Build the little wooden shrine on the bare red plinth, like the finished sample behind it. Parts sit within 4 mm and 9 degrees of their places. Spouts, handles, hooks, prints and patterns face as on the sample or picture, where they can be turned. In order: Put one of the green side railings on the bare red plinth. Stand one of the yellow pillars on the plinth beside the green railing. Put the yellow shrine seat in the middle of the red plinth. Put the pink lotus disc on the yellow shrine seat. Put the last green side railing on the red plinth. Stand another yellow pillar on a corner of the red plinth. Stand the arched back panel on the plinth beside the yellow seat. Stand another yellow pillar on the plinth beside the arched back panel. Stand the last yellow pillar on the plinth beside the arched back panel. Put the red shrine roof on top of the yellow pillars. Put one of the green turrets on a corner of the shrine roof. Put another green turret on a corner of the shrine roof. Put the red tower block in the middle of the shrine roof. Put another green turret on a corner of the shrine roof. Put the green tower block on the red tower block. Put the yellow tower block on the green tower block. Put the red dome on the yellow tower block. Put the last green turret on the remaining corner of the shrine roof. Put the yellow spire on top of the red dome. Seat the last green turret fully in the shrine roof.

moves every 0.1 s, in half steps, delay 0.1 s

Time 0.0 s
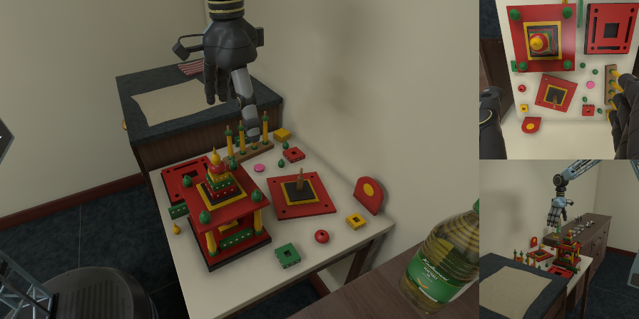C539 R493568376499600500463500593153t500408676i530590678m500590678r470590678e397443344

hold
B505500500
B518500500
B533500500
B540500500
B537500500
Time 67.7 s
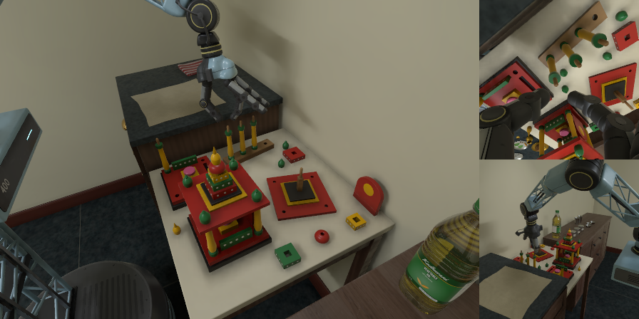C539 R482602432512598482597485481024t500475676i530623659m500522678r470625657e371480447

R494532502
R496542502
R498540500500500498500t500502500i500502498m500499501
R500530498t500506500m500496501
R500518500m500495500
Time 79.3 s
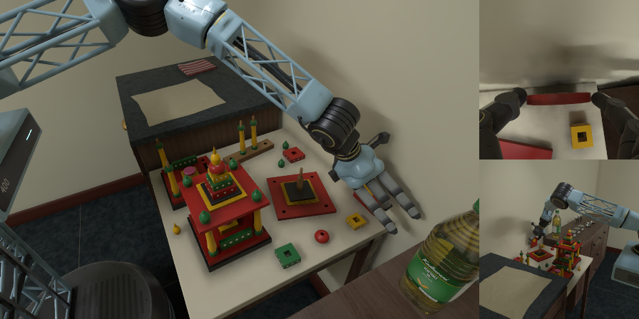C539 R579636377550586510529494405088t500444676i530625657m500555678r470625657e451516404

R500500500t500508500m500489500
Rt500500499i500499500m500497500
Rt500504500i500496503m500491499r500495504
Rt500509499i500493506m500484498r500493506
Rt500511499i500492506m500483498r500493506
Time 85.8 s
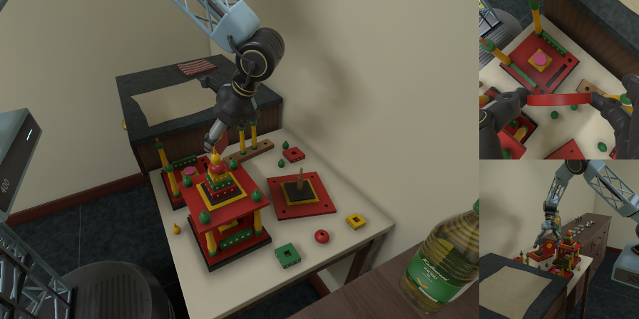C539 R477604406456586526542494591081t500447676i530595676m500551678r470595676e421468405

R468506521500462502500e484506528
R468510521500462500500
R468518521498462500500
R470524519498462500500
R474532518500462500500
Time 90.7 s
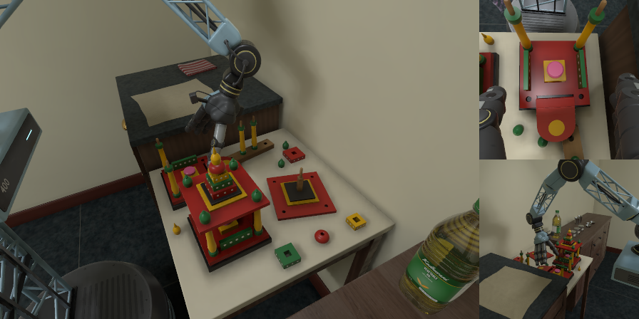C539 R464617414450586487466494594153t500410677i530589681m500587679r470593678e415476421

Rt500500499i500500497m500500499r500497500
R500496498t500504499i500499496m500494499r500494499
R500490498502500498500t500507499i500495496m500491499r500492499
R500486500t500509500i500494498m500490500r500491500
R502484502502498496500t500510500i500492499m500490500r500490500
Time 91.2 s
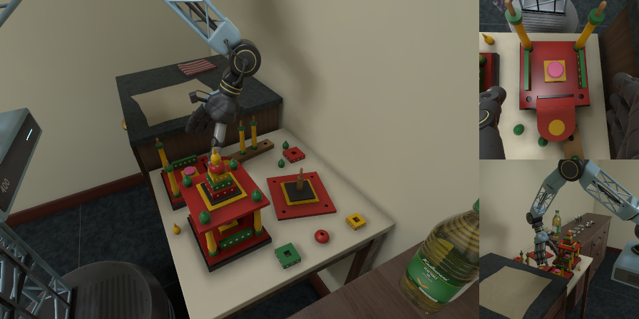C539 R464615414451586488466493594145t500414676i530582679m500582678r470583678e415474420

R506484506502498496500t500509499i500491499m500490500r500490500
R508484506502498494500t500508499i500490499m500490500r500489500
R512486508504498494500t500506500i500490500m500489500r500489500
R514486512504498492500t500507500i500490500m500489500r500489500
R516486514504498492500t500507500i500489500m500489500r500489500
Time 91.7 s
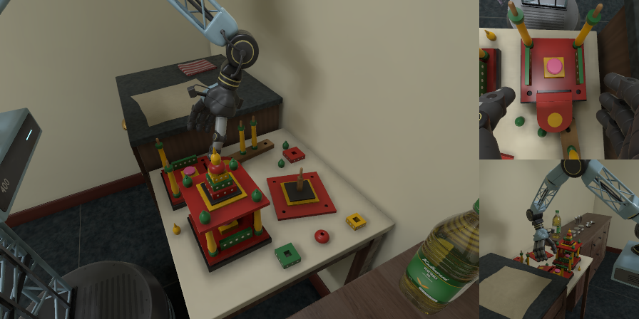C539 R467611416455589490464493593117t500426676i530567678m500566678r470567678e412471418

R516488514506498490500t500508500i500489500m500489500r500489500
R516490512506498490500t500509500i500489500m500489500r500489500e488488498
R516488512506498490500t500509500i500489500m500488500r500489500e486488500
R516488514506498490500t500510500i500488500m500488500r500489500
R516490514506496490500t500510500i500488500m500488500r500488500
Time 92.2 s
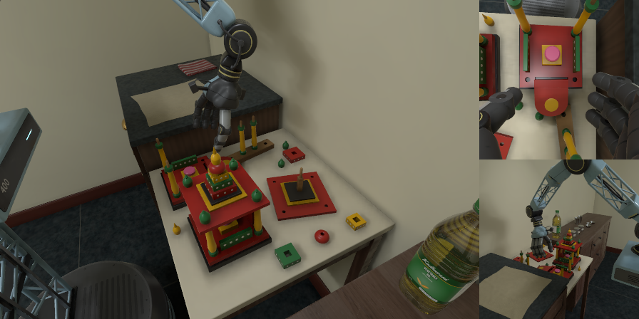C539 R471608420463593493461491592088t500437676i530550678m500548678r470550678e409467417

R514492512506496490500t500510500i500488500m500489500r500488500
R514490514506498490500t500510500i500488500m500489500r500488500
R514490514506498490500t500510500i500489500m500489500r500488500
R514490512508498490500t500511500i500489500m500488500r500488500
R514492510508498490500t500511500i500489500m500489500r500489500
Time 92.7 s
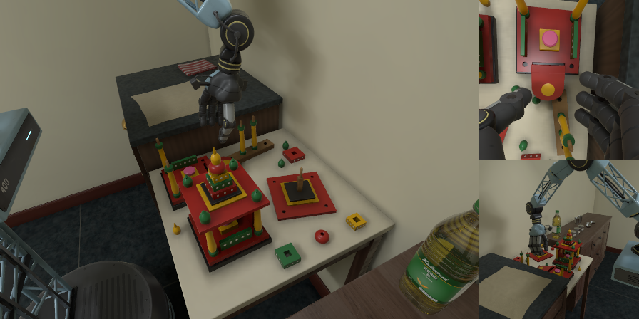C539 R475606424472596498458490590057t500452676i530533678m500531678r470532678e407464415

R514492510506496490500t500512500i500495500m500495500r500495500
R514492512506496490500t500512500i500495500m500496500r500496500
R514492512506498490500t500513499i500497500
R514492510508498490500t500512499m500499500
R514492512508498490500t500503499i500498500m500498500r500497500
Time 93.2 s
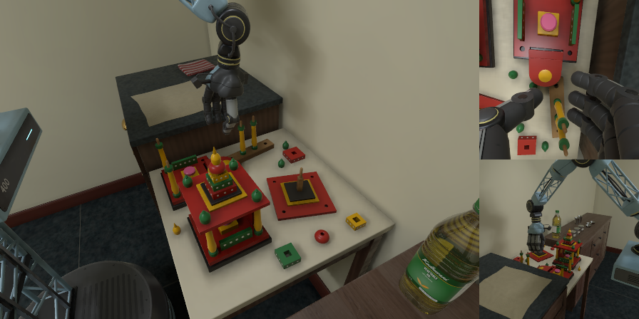C539 R479604427480598503455488588031t500468676i530523678m500523678r470523678e405460412

R514492512506498490500t500501500i500499500m500499500r500499500
R516492512506498490500t500503500m500501500e490490496
R516492512508496490500t500502500i500499500m500499500r500499500e492492494
R516492512508496490500t500506498i500497499m500497499r500497499
R514492512506498490500t500502500i500501500m500501500r500501500
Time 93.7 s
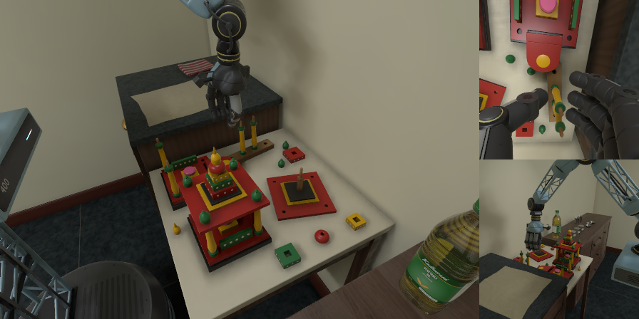C539 R483602430489599509451486586026t500473676i530522678m500522678r470521678e404458410

R514492512506498490500i500499500m500500499r500501500
R514494514506498492500t500500501i500502500m500502500r500502500
R516494512506498492500i500501500
R516494512506498492500r500501500
R514494510506498492500
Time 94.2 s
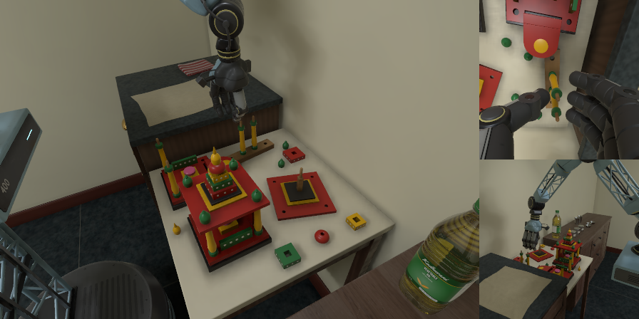C539 R488600434496599515448486584024t500475676i530522678m500522678r470522678e403456408

R514496510506498494500
R514496510506498494500
R512498510
R510500510504500496500
R508504508
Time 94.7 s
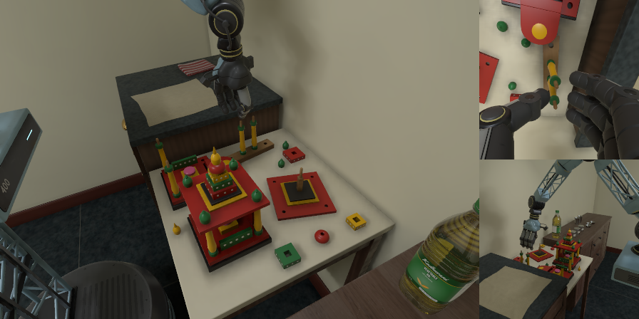C539 R491599437501598519446484583024t500475676i530522678m500522678r470522678e404456406

R506506504502498496500
R504508502502498496500
R502510500
R500508500502500498500
R498506500
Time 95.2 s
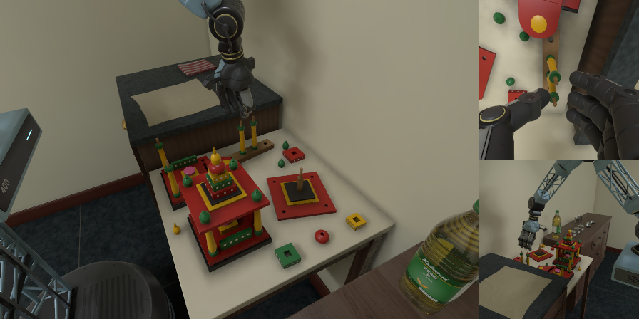C539 R492602438503598521445484582024t500475676i530522678m500522678r470522678e406456406

R498504500
R500504500
hold
hold
hold
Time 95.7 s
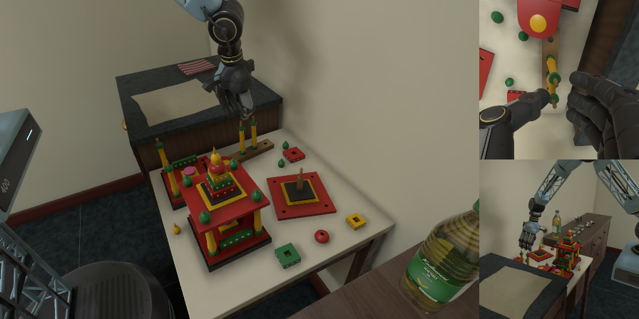C539 R492603438504598521445484582024t500475676i530522678m500522678r470522678e406456405

R496500494500508500500t500496500i500504500m500504500r500504500
R490500488500518500500t500493500i500508500m500508500r500508500e484492506
R484500484500526498500t500490500i500511500m500511500r500510500e476490510
R480500484500534498500t500488500i500511500m500511500r500511500
R482500482498538500500t500488500i500511500m500511500r500511500
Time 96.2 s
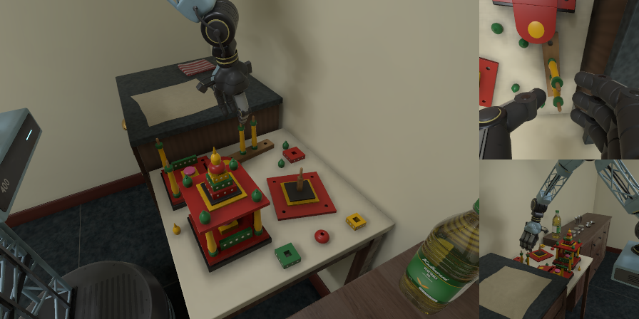C539 R489603435508598520461484591044t500466676i530533678m500533678r470532678e402454407

R484498482498538500500t500488500i500511500m500511500r500512500
R484500484498538500500t500488500i500512500m500512500r500512500
R484500484498538500500t500487500i500512500m500512500r500512500
R484500486498538500500t500487500i500512500m500512500r500512500e468502527
R486502488498538500500t500487500i500512500m500512500r500512500e465504531
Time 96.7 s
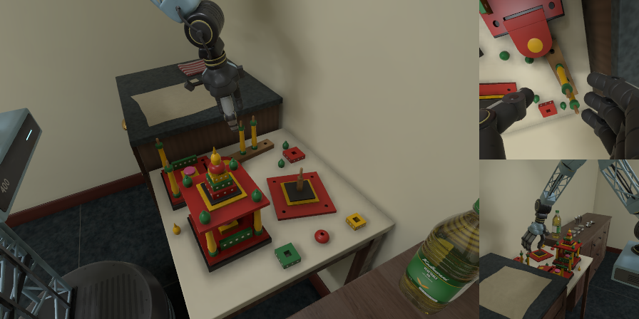C539 R485603431515598515495486599079t500448676i530550678m500550678r470550678e394453411

R488502488498538500500e467506531
R488502488498538500500e469508531
R488502488498538500500e469510533
R488502488498538500500
R488504488498538500500
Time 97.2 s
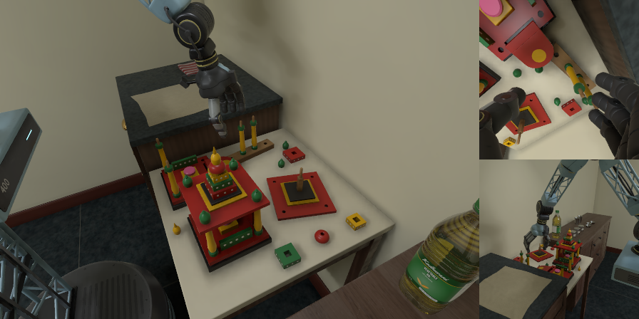C539 R482603427519598508530487594095t500440676i530558678m500558678r470558678e386455419

R488504488498538502500
R488506490498538502500
R490506490498538500500e471526544
R492508490498538500500
R492508492498538502500
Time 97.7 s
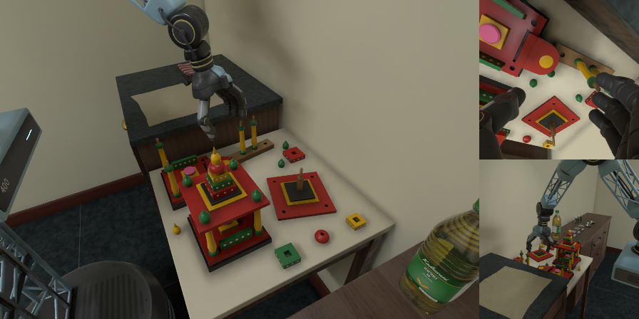C539 R480604424519598500562488578096t500440676i530558678m500558678r470558678e379460429

R492510492498538502500
R492510494498538500500
R494512494498538500500e481540542
R496514494498538502500e487542540
R496516496500538502500e491542536
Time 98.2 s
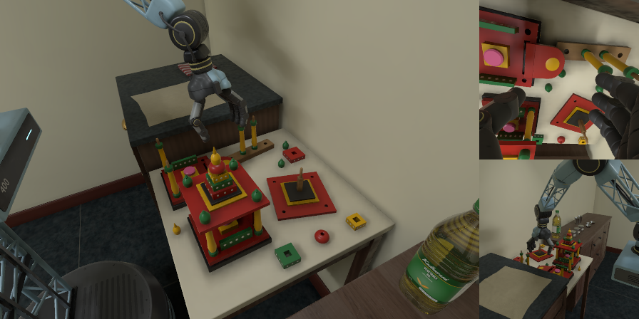C539 R478608422517598491585490551096t500440676i530558678m500558678r470558678e375470439

R496514496500538502500
R496514496500538502500
R500514498498538502500
R500516498498538502500
R498516498500538502500e502542528
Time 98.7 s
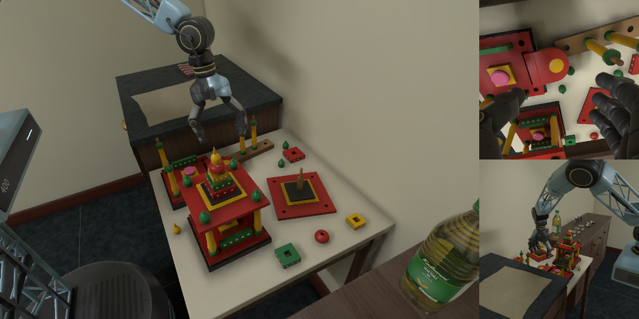C539 R477612421511598486598492518096t500440676i530558678m500558678r470558678e374480447

R498516498500538502500
R500516498500538502500
R502516498500538500500
R502516498500538500500
R500518500500538502500e512536516
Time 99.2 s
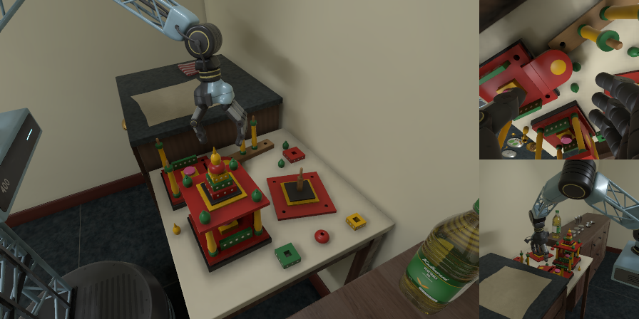C539 R477616421504598483598493482096t500440676i530558678m500558678r470558678e375490452

R500518500502538502500e514536514
R500518500502538502500
R500518498502538502500
R502518498500538502500
R502520498500538502500e516530508
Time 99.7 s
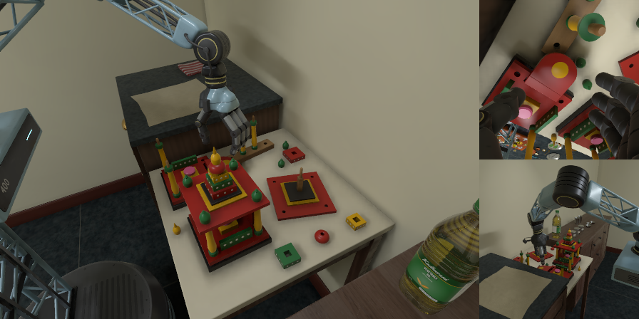C539 R477621421496599483586494449096t500440676i530558678m500558678r470558678e380498455

R500520500502538500500e516530508
R500522500502538500500e516526506
R502524498502536502500e520526504
R502524498502536502500
R502522498502532500500
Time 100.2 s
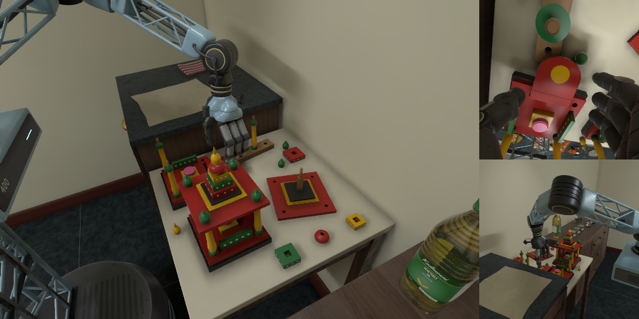C539 R477627421490599486563496422096t500440676i530558678m500558678r470558678e384506457

R500518500502526500500
R500514500500516500500
R500510500500510500500
hold
hold
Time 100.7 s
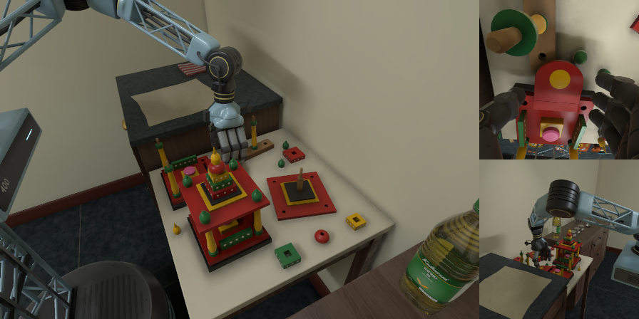C539 R477630421488599489551496414096t500440676i530558678m500558678r470558678e386508457

hold
R498520496
R498538494502500498500e508522504
R498544496
R498536498
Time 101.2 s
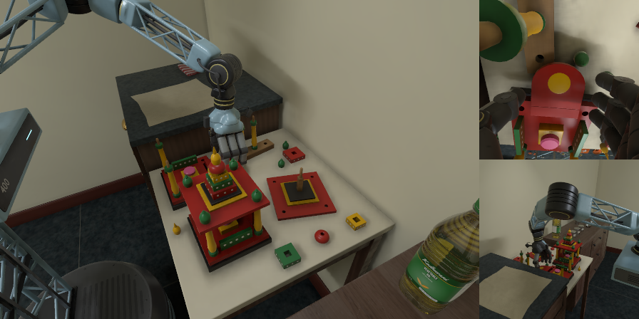C539 R477637420489599489551497414096t500440676i530558678m500558678r470558678e388512458

R500526498500500498500
R500520500
hold
R500502500
Rt500503500i500498500m500498500r500498500
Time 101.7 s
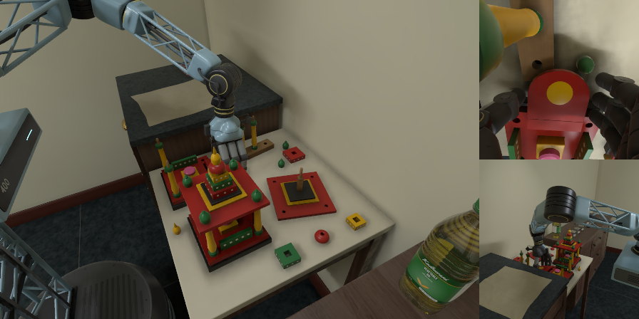C539 R477641420490599489551496414096t500440676i530558678m500558678r470558678e389514458

R500500500t500506500i500495500m500494500r500495500
Ri500495500r500495500
Rt500503500i500495500m500495500r500495500
Ri500495500m500495500r500495500
Rt500504500i500495500m500495500r500495500
Rt500500499i500499500m500499500r500499500
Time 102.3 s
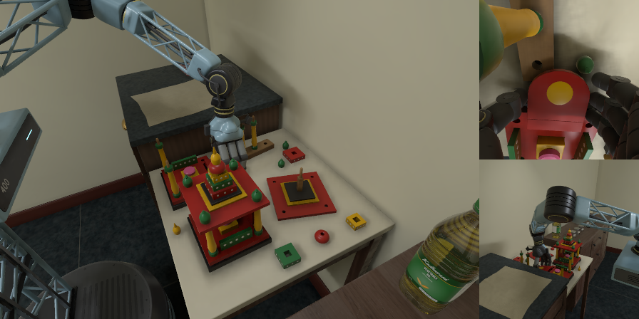C539 R477641420490599489551496414085t500444676i530551678m500552678r470551678e389514458

Rt500504500i500499500m500499500r500499500
Rt500509500i500497500m500496500r500497500
Rt500512500i500496500m500494500r500496500
Rt500510499
Rt500511499i500495500m500490500r500493500
Rr500492500
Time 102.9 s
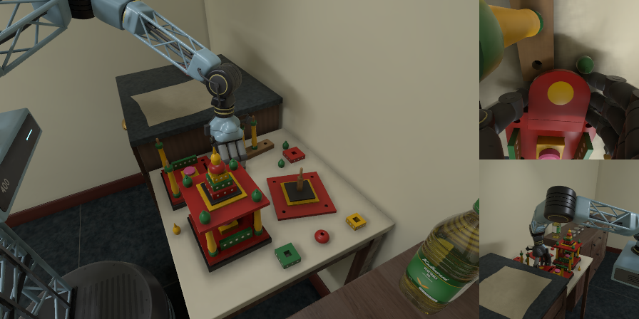C539 R477641420490599489551496414082t500447676i530547678m500553678r470550678e389514458

Rm500489499
Rt500511499r500492499
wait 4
Rt500510500i500499500m500491500r500493500
hold
R500498500
R500496500t500511499
R500492500t500512499m500490500
R500490500m500490499
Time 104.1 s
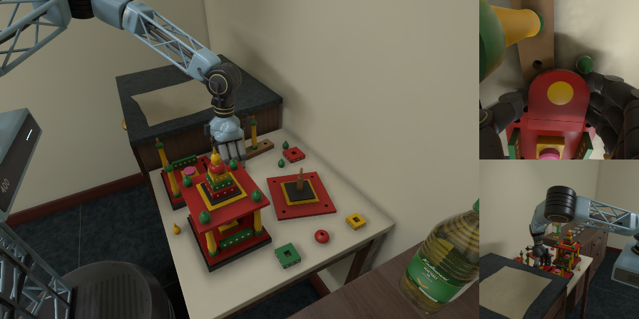C539 R477641420490599489551496414082t500447676i530544678m500552678r470550678e388513458

R500486500
R500484498e496496500
R500484498e496496500
R498484500e496494500
R500486500
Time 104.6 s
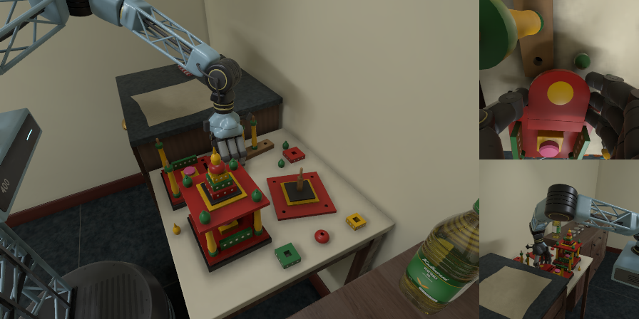C539 R477637420490599489551496414082t500447676i530544678m500552678r470550678e387511458

R500490500
R500494500
hold
hold
hold
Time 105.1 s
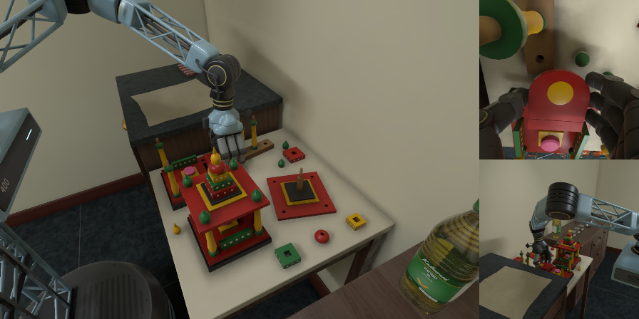C539 R476635420490599489551496414082t500447676i530544678m500552678r470550678e387510458

R500476498
R500450498
R500426500e482460492
R500416500e476458492
R500408500e476452488
